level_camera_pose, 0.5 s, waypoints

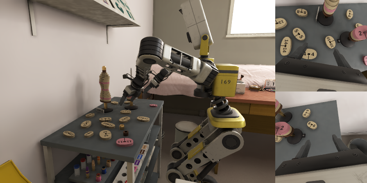R 61 299 1309, -70 71 8, 11 0 99, 74. L -64 287 972, -44 82 37, 63 -1 77, 88. Base. Camera 391, 0 23 97, 100 0 0
R515575577430571508511500599074 L484572493456582537563499577088 B500500500

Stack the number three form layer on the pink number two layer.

L467579448471576558590500545076
